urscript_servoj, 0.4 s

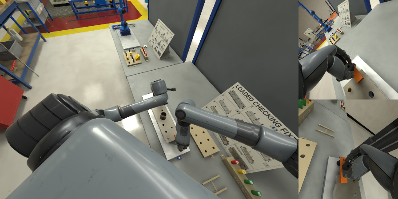R joints 63 30 -89 106 96 -92 -118, 321 -33 98, -1 0 -100, -89 -45 1, 29, tips 16 24 124, 26 69 124, 6 70 124, -13 40 67. L joints 6 28 -32 102 -9 -83 79, 535 258 97, 0 1 -100, -74 -67 -1, 30, tips 16 -23 124, 26 -69 125, 6 -69 124, -13 -40 66. Torso joints 836. Base. Camera 109 39 727, 46 31 -83, 56 -83 0
servoj([1.0987, 0.5248, -1.5522, 1.8528, 1.6825, -1.6021, -2.0609]) # right
rq_move(178) # right
set_thumb([0.016, 0.024, 0.124]) # right
set_index([0.026, 0.069, 0.124]) # right
set_middle([0.006, 0.070, 0.124]) # right
set_ring([-0.013, 0.040, 0.067]) # right
servoj([0.1133, 0.4914, -0.5514, 1.7757, -0.1626, -1.4569, 1.3730]) # left
rq_move(177) # left
set_thumb([0.016, -0.023, 0.124]) # left
set_index([0.026, -0.069, 0.125]) # left
set_middle([0.006, -0.069, 0.124]) # left
set_ring([-0.013, -0.040, 0.066]) # left
set_torso([0.836])
set_base([0.000, 0.000, 0.0000])

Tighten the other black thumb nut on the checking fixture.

servoj([0.9947, 0.6670, -1.4514, 1.9024, 1.7217, -1.4025, -1.7259]) # right
rq_move(229) # right
set_thumb([0.020, 0.053, 0.113]) # right
set_index([0.025, 0.056, 0.120]) # right
set_middle([0.006, 0.057, 0.119]) # right
set_ring([-0.013, 0.040, 0.064]) # right
servoj([0.0637, 0.7147, -0.5667, 1.8777, 0.0874, -1.1169, 1.0011]) # left
rq_move(230) # left
set_thumb([0.019, -0.053, 0.113]) # left
set_index([0.024, -0.056, 0.120]) # left
set_middle([0.006, -0.057, 0.119]) # left
set_ring([-0.013, -0.040, 0.063]) # left
set_base([0.000, 0.000, 0.0002])
